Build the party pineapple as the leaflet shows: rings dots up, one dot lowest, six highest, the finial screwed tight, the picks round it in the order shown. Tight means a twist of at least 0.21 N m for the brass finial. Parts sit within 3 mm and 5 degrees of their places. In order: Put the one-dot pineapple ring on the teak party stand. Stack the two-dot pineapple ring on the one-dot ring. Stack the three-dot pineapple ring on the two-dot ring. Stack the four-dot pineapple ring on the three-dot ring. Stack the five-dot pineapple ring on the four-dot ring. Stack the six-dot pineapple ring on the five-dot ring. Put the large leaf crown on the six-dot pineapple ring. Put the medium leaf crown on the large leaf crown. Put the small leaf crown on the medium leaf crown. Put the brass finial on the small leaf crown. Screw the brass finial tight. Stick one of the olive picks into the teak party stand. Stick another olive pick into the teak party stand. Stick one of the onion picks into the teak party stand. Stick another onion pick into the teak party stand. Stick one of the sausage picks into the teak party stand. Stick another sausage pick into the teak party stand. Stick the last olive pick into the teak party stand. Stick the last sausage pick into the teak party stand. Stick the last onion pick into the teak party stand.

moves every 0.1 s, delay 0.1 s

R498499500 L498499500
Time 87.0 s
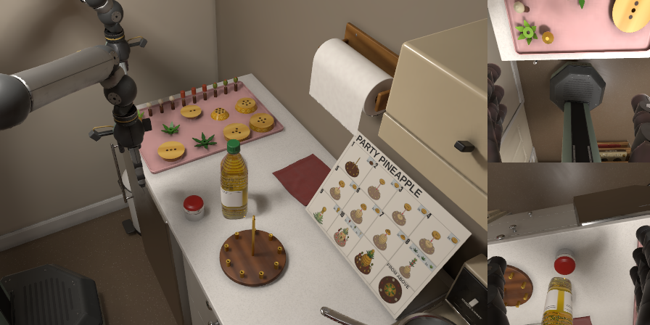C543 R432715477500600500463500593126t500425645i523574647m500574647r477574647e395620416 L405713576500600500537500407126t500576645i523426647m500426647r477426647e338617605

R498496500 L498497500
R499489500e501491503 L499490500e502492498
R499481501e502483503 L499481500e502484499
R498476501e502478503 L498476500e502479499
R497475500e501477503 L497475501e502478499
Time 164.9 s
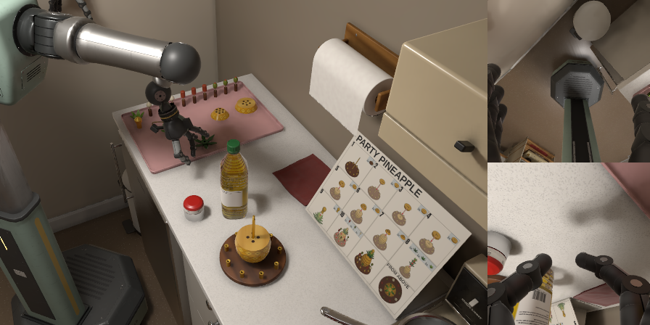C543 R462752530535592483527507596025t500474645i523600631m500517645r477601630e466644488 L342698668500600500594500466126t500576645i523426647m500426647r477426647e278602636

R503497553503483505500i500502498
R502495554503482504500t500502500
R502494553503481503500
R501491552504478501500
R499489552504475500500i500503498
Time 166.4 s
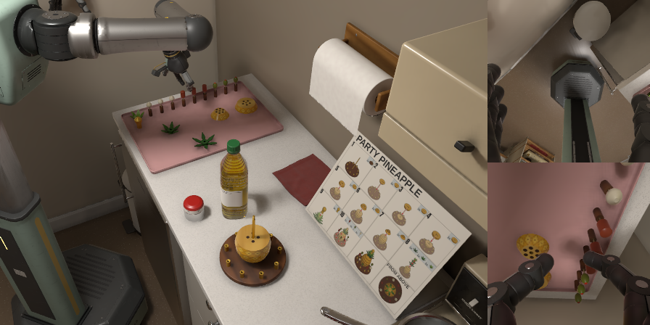C543 R449742615519597516436500577029t500475645i523603629m500522646r477603629e470651539 L343698668500600500594500466126t500576645i523426647m500426647r477426647e277602636

R486513525e488495535
R495517509e494504515
R498512500
hold
hold
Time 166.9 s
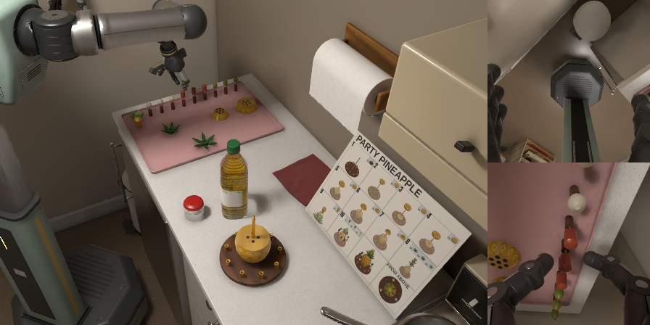C543 R444749625516598514434500575029t500475645i523603629m500522646r477603629e465651554 L342698668500600500594500466126t500576645i523426647m500426647r477426647e277602636

R499499499
hold
hold
hold
R500500499
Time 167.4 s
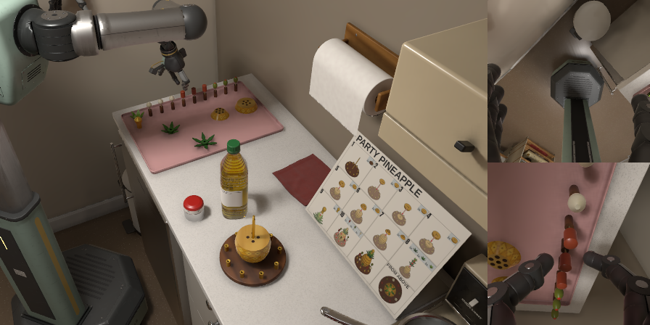C543 R444749625516598514434500575029t500475645i523603629m500522646r477603629e465651554 L342698668500600500594500466126t500576645i523426647m500426647r477426647e277602636

hold
R499499499
hold
hold
R499510501
R499521503
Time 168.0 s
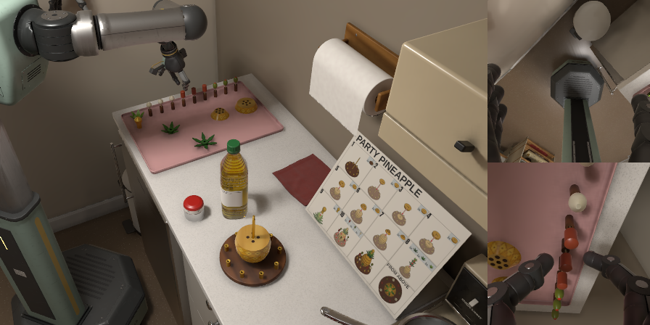C543 R444749625516598514434500575029t500475645i523603629m500522646r477603629e465651554 L342698668500600500594500466126t500576645i523426647m500426647r477426647e277602636

R499524502
R500520501500499500500
R500511499
R498503499
hold
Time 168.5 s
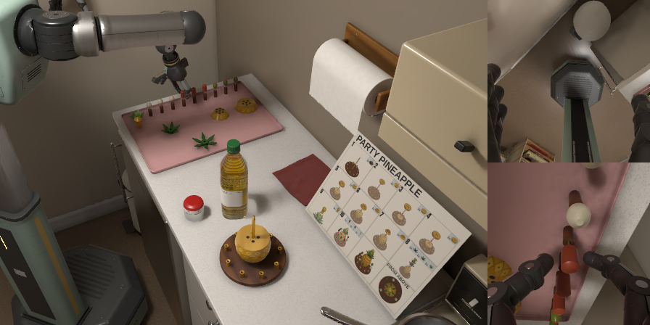C543 R445760626516598514433500574029t500475645i523603629m500522646r477603629e464656556 L343698668500600500594500466126t500576645i523426647m500426647r477426647e277602636

hold
Rt500501500m500499500
Rt500504500m500496500
hold
Rt500504500m500496500
Rt500504500m500496500
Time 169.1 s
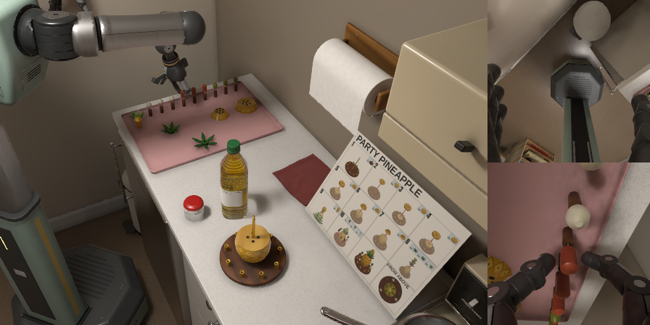C543 R444760626516598514433500574024t500478645i523603629m500520646r477603629e464656556 L342698668500600500594500466126t500576645i523426647m500426647r477426647e277602636

Rt500504500m500496500
Rt500504500m500496500
R499499499t500504500m500496500
Rt500501500m500499500
Rt500504499i500498502m500492497r500498502
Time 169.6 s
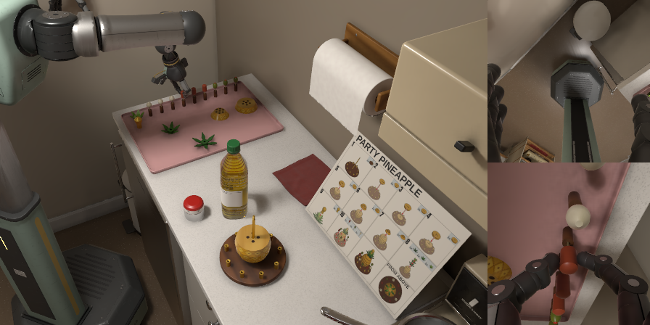C543 R445760626516598514433500574015t500483645i523603629m500516647r477603629e464656556 L342698668500600500594500466126t500576645i523426647m500426647r477426647e277602636

Rt500509496i500494505m500485493r500494505
Rt500512495m500481491r500494505
R499497499i500494505m500483492r500494505
R499488499i500494505m500482493r500494505
R499478499i500493505r500493505
